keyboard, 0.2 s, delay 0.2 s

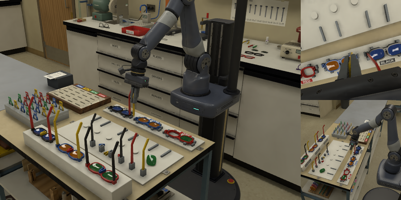R -72 612 1364, -14 98 -17, -74 1 67, 4. Base. Camera 730, 0 41 91, 100 -1 0

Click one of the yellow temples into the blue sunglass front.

> d1 w1 x4
